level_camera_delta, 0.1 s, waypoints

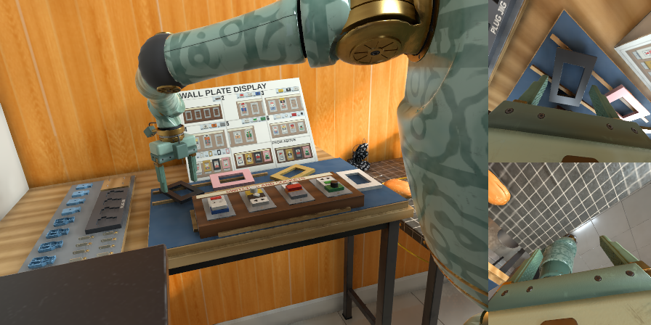R 693 294 825, 0 100 0, 99 0 -12, 110. L -204 346 832, 0 100 0, 76 0 65, 80. Base. Camera 408, -3 34 94, 100 8 0

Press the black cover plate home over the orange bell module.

R501501500 L500501500500500500500 B500500500
